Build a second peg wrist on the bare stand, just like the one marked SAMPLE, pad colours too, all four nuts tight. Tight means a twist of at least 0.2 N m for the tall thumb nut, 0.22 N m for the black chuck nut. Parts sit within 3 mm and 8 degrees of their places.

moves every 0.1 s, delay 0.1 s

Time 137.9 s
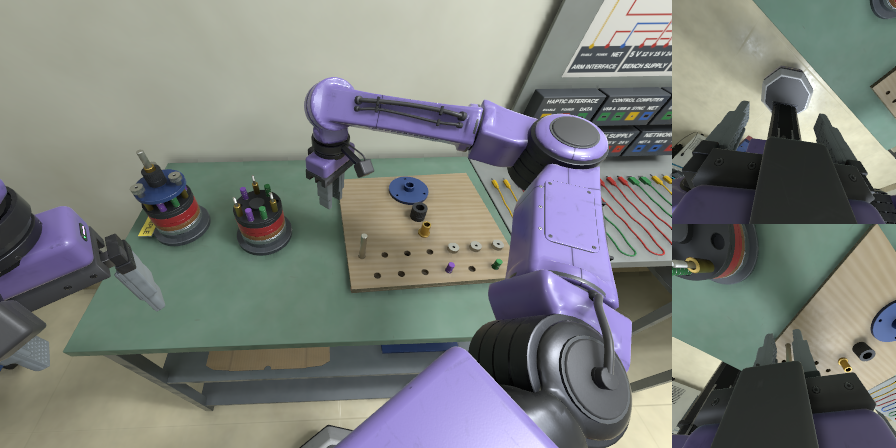C549 R496611366499600501562500578026e572559335 L436572281500600500583500556094e392520210 E466549

R562518476498507499500
R562517476499508499500
R561518476499508499500
R561518476499508499500
R562518476499507499500
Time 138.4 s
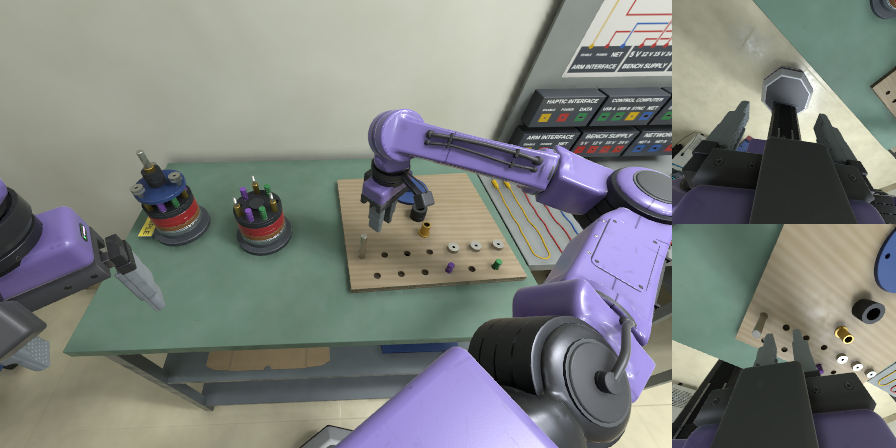C549 R520618357499600501570500571026e596569320 L436572281500600500583500556094e392520210 E466549

R562517476499507499500
R562517476499507499500
R559516477499507499500
R556515478499507499500
R545511482499505499500
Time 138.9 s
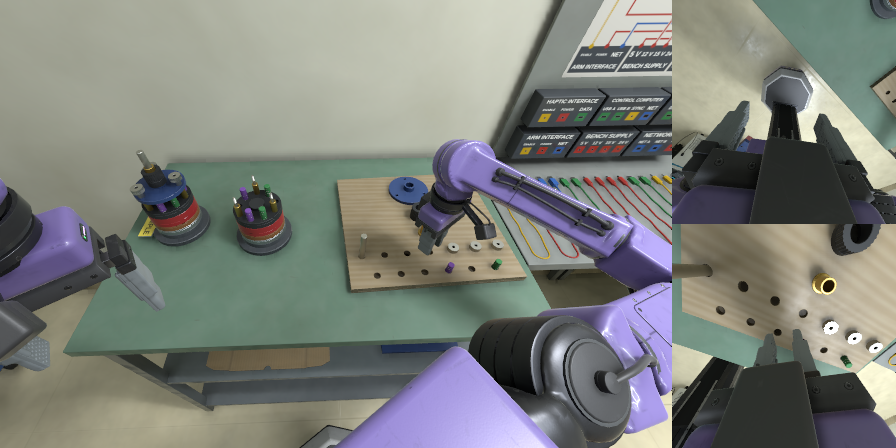C549 R549626346499600500578500563026e612583294 L436572281500600500583500556094e392520210 E466549

R533508487
R518504493
hold
hold
hold
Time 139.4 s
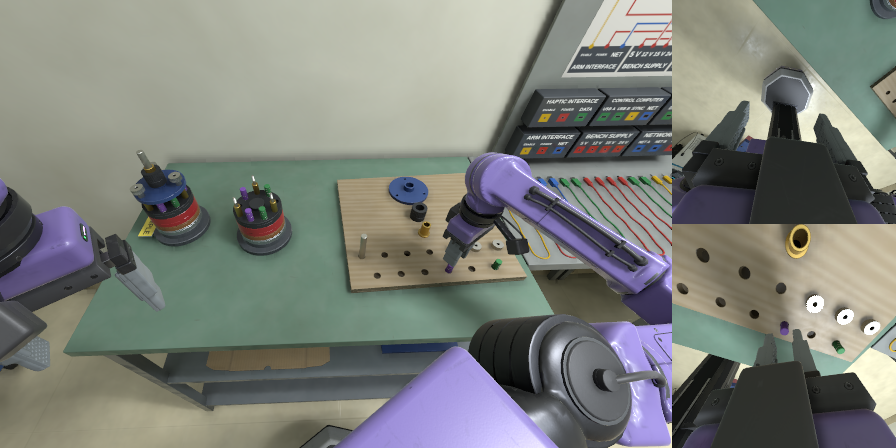C549 R560629341500600500580500560026e614589279 L436572281500600500583500556094e392520210 E466549

hold
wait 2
R501511499
R502521499
R502527498
R501524499
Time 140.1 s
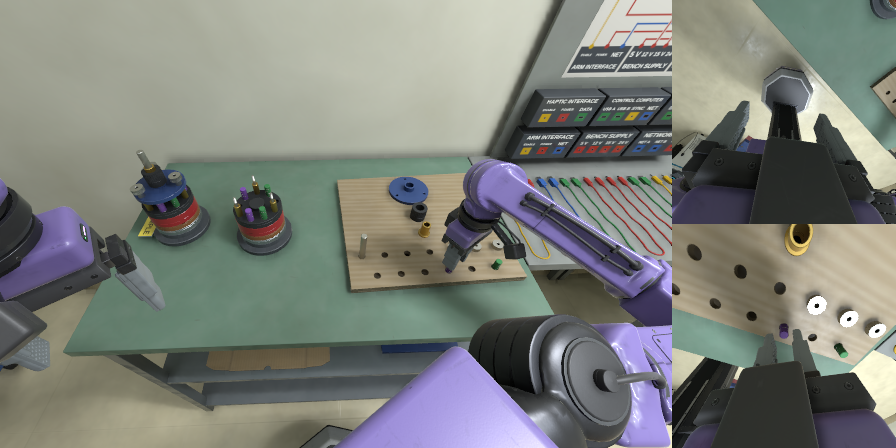C549 R561632341500600499580500560026e614589278 L436572281500600500583500556094e392520210 E466549

R500516500
R500508500
hold
hold
hold
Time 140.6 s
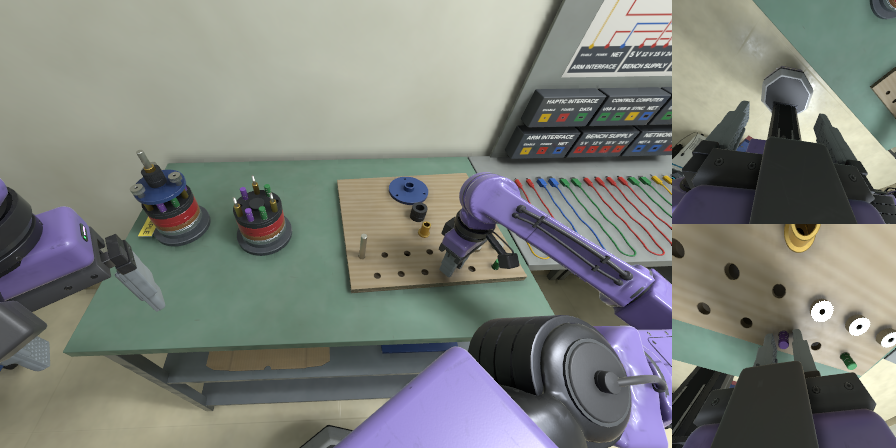C549 R561638341500600500580500560026e614591276 L436572281500600500583500556094e392520210 E466549

R500499500501500500481
hold
hold
hold
R500495500
R500486500
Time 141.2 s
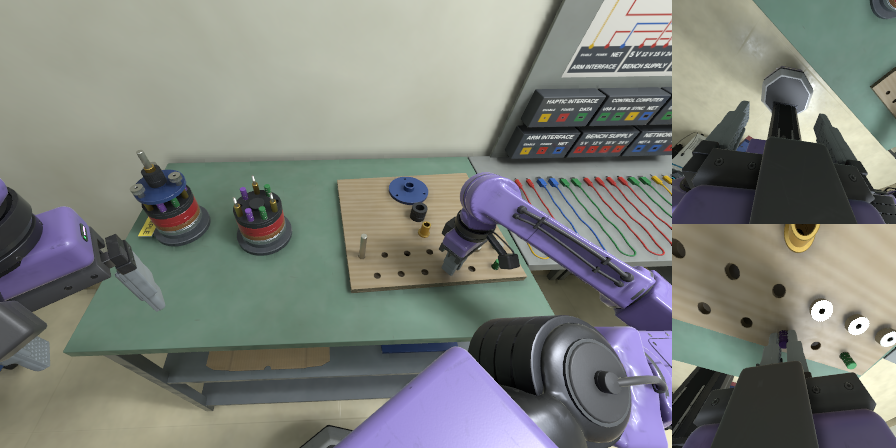C549 R561638341500600500580500560013e614592276 L436572281500600500583500556094e392520210 E466549

R492478502500501500500
R479476507
R464477512499502500500
R452476517499503500500
R446474519500505500500
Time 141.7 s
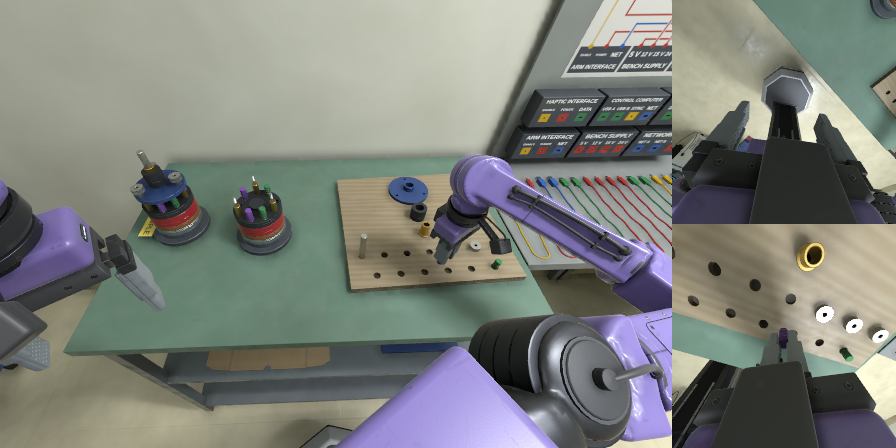C549 R555630343500600500581500559013e614586284 L436572281500600500583500556094e392520210 E466549

R443471519500505501500
R443471519500505501500
R443471519500505501500
R443472519501505501500
R442472520501505501500
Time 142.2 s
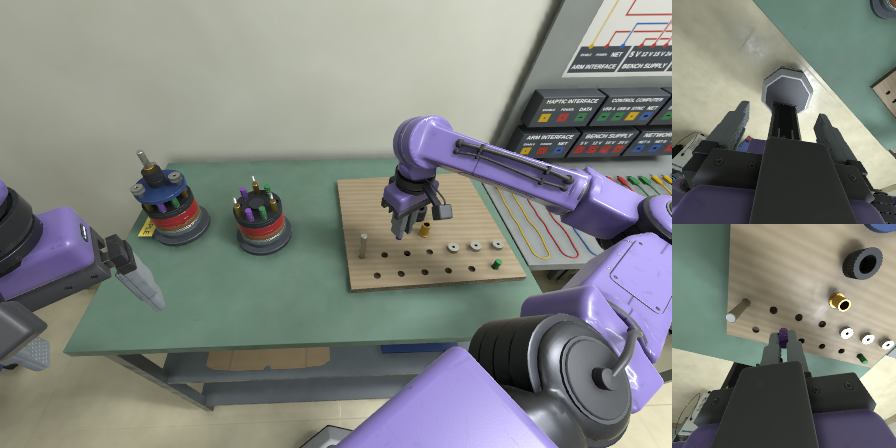C549 R529617352501600499585500552013e604574311 L436572281500600500583500556094e392520210 E466549

R442473520501505501500
R442474520500505501500
R442475520501505501500
R441476520501505501500
R441477520501505501500
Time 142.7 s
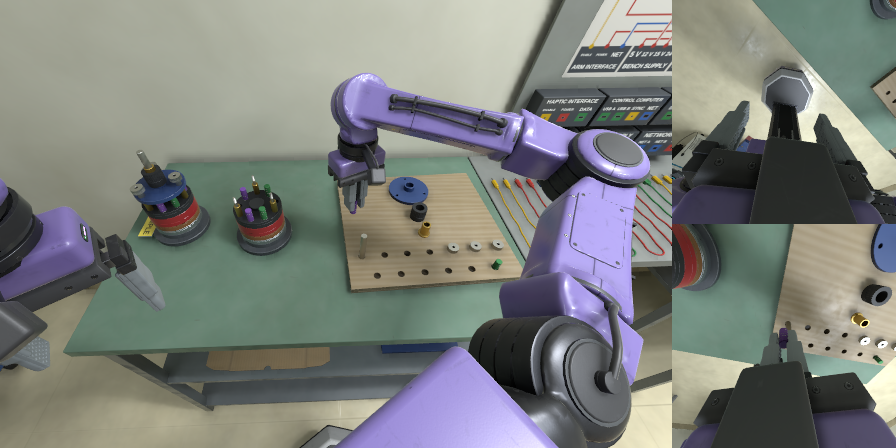C549 R503606361501600499589500546013e583561330 L436572281500600500583500556094e392520210 E466549

R440479521501505501500
R440481521501505501500e439483515
R439483522501505501500e437487511
R440487521501505501500e434492508
R440490522501505501500e434494502
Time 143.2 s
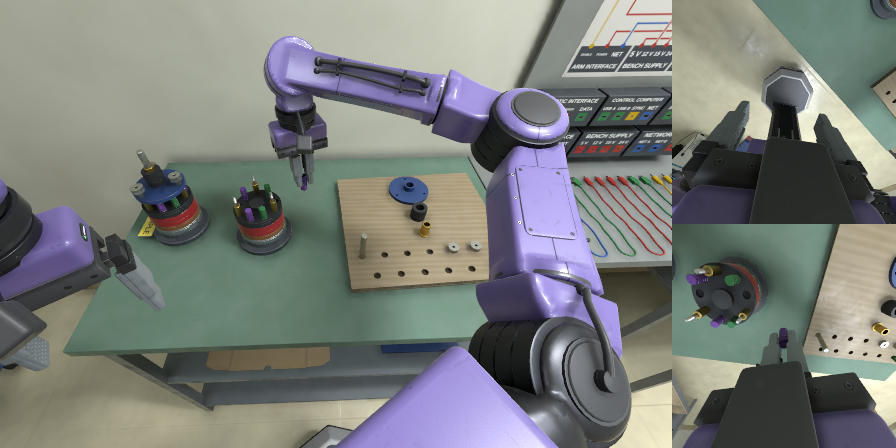C549 R477597369501600499592500539013e557551338 L436572281500600500583500556094e392520210 E466549

R451503518
R469520512501502501500
R488533506
R499533503
R502524502
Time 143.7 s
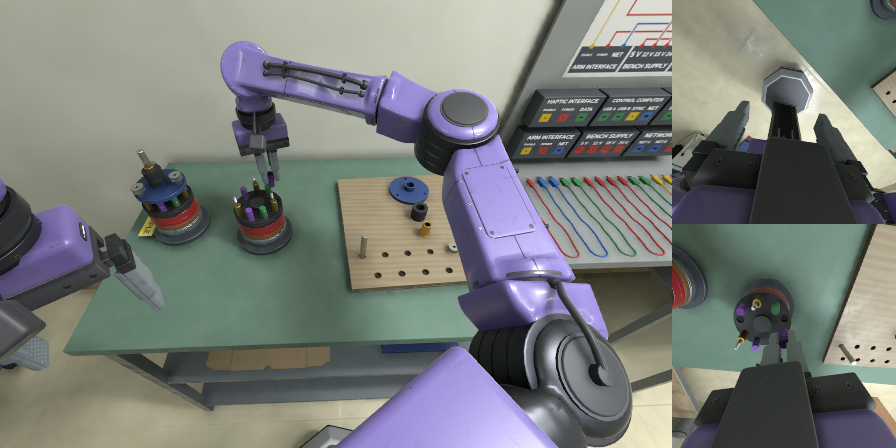C549 R461601375500600499594500535013e537552339 L436571281500600500583500556094e392520210 E466549

R501512501
hold
hold
R501500501
hold
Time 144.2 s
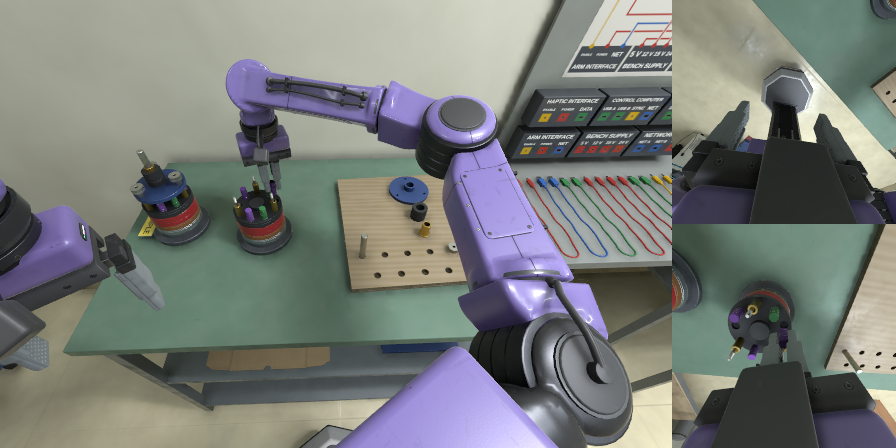C549 R461607375500600500594500535013e537554340 L436571281500600500583500556094e392520210 E466549

hold
hold
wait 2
R500506499e501507502
R500513498
R500517498
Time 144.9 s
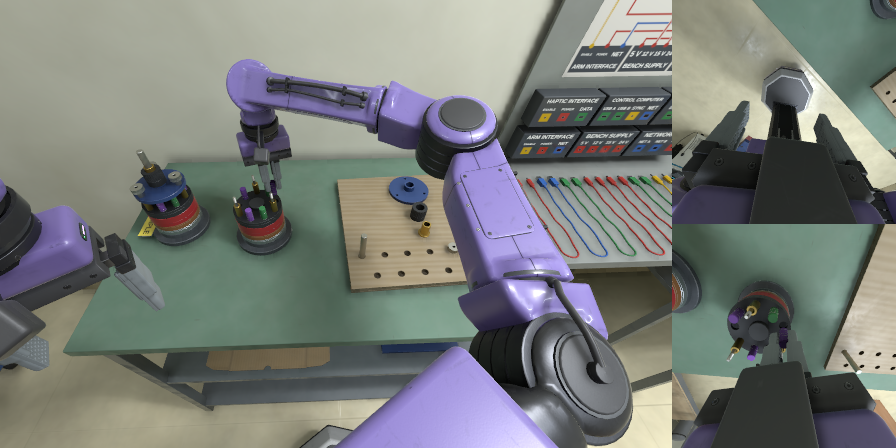C549 R461608375500600500594500535013e537555340 L436571281500600500583500556094e392520210 E466549

R500515499
R500512500
R500510499
hold
hold
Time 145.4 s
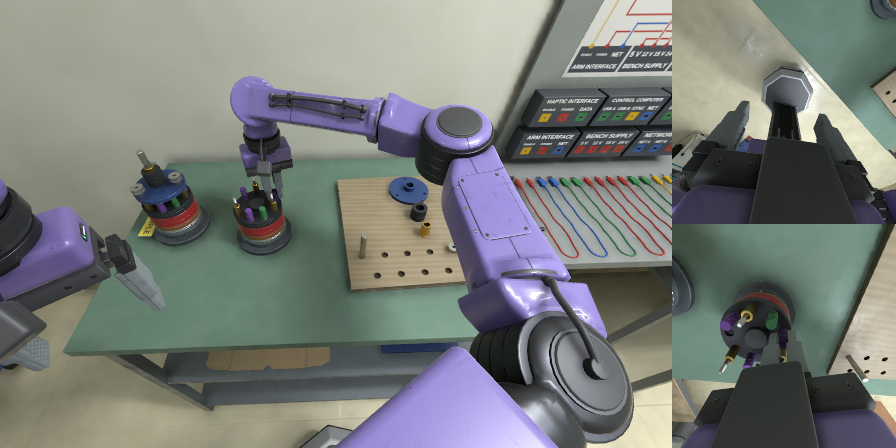C549 R461614375500600500594500535013e538558341 L436572281500600500583500556094e392520210 E466549

R500501500
R500500500
hold
R500500500500500500510
R500500500500500500509
hold
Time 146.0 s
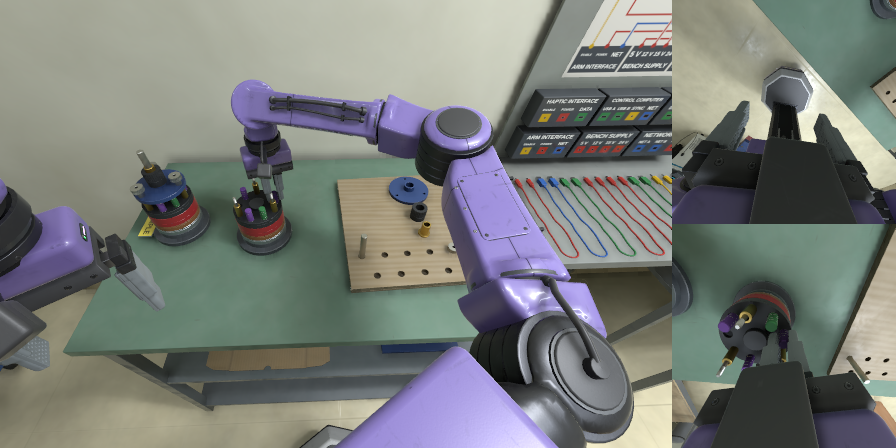C549 R461615375500600500594500535023e538558341 L436572281500600500583500556094e392520210 E466549

hold
R500498500
R500489500
R501478500
R507467498
R517463495e516486498
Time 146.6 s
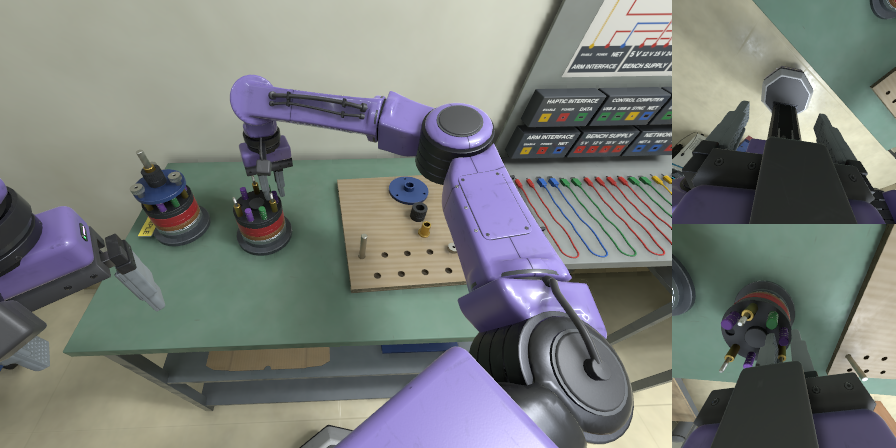C549 R461612375500600500594500535022e538557340 L436572281500600500583500556094e392520209 E466549

R534474491500501500500
R550489488500502500504
R561504486500503500500
R564510485499503500500e565509491
R564513484499504499500e563514487
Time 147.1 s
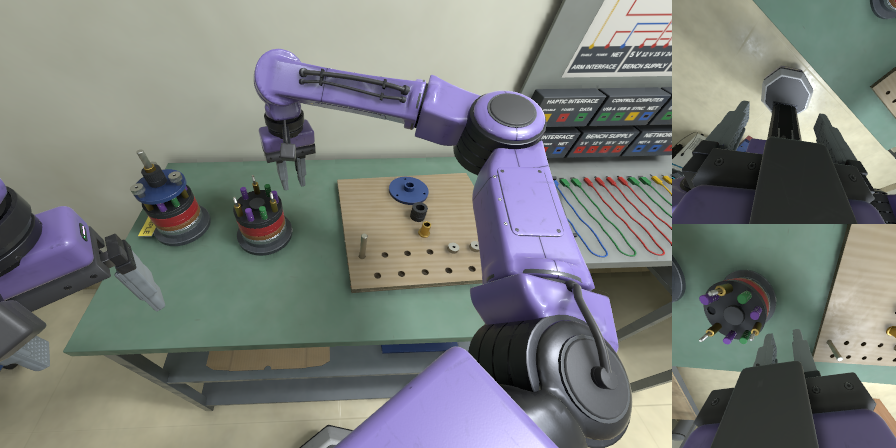C549 R473603372499600501594500534026e554553339 L436572281500600500583500556094e392520210 E466549

R563513484499503499500e561518483
R563514484499503499500
R564515485499503499500
R564516484499504499500
R563516484
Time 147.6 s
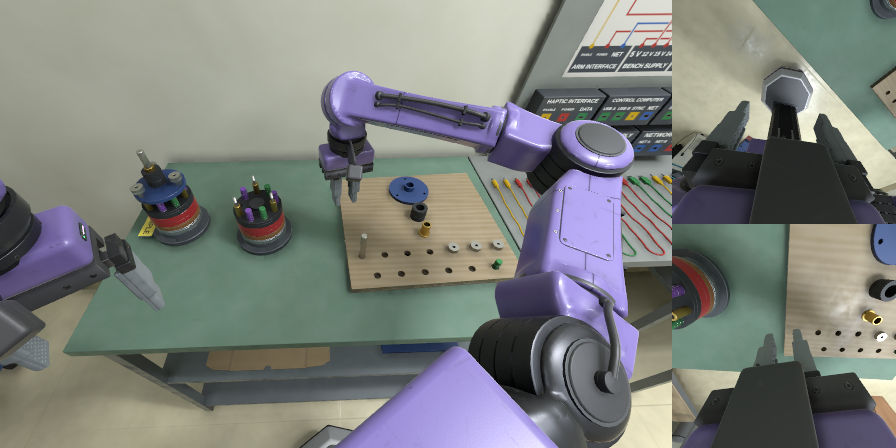C549 R503608364499600500596501529026e581560331 L436571281500600500583500556094e392520210 E466549

R563516484499503499500
R563516484499503499500
R563516485500504499500
R563516484500504499500
R563516484
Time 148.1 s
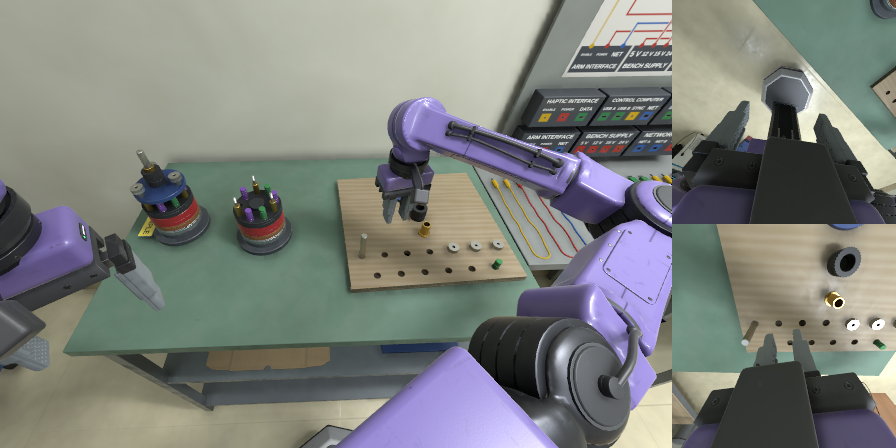C549 R528614358499600500597501525026e602573314 L436572281500600500583500556094e392520210 E466549

R563516484499503499500e525527445
R563516485499503499500
R563516484499504499500
R564515484
R564515484500503499500
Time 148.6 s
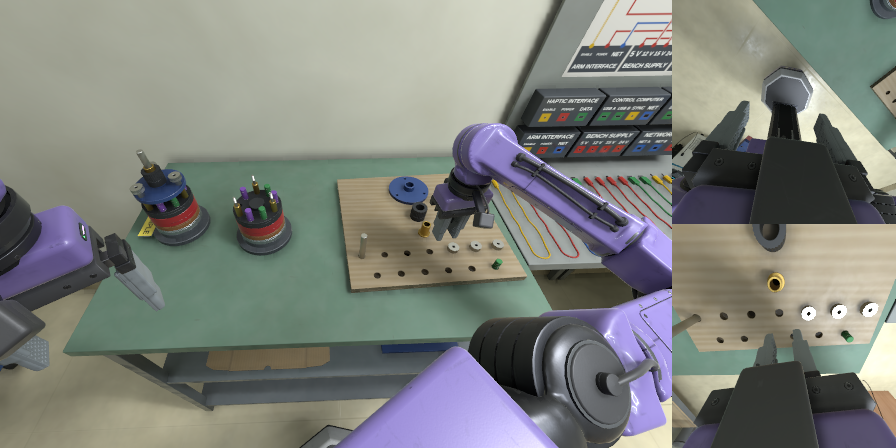C549 R558622351499600500598501520026e613586289 L436571281500600500583500556094e392520210 E466549

R561514485500503499500e500522452
R557513486500503499500e496522459
R546510488
R534507491
R519503495
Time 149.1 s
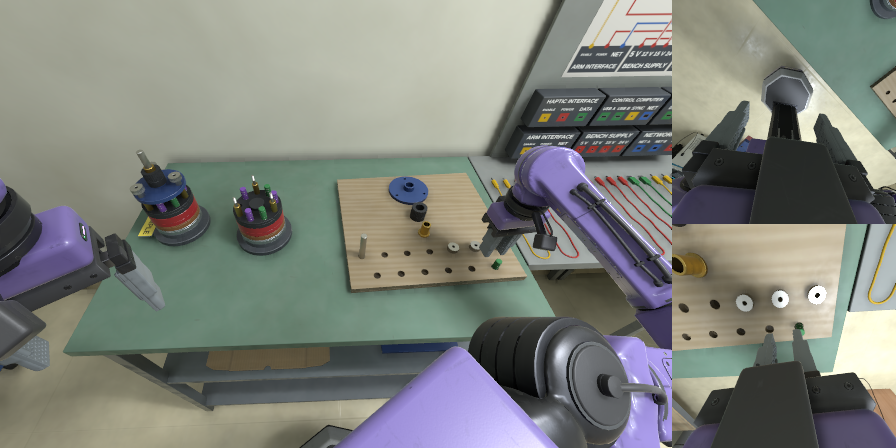C549 R583628344499600500599501516026e613596269 L436572281500600500583500556094e392520210 E466549

hold
hold
hold
hold
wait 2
R501510500e499501498
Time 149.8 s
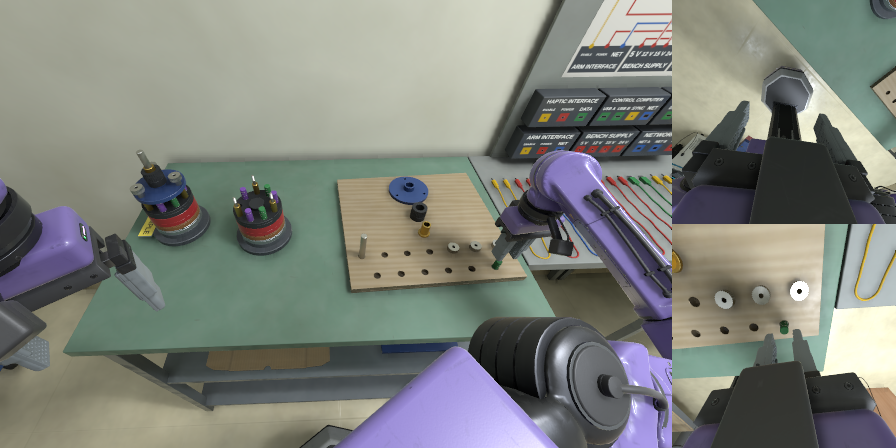C549 R588629343500600500599500515026e612597266 L436572281500600500583500556094e392520210 E466549

R502521500e498503496
R502527500
R501525500
R500516500
hold
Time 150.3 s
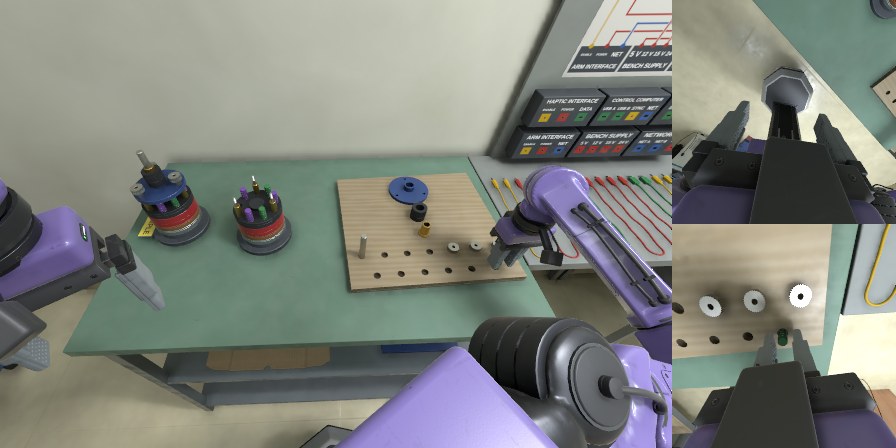C549 R588636343500600500599500515026e611599264 L436572281500600500583500556094e392520210 E466549

hold
hold
R500500500500500500481
hold
hold
hold
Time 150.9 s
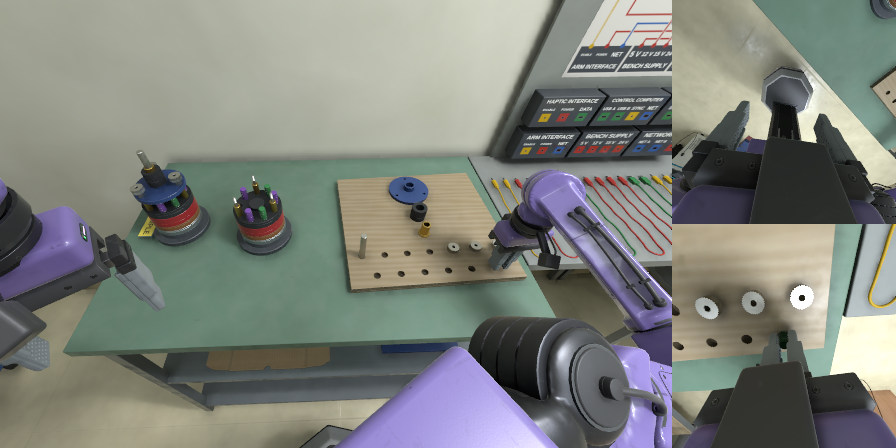C549 R588638343500600500599500515013e611600264 L436572281500600500583500556094e392520210 E466549

R500498499
R500489500
R497480500
R483476503500501499500
R465479506e507481524
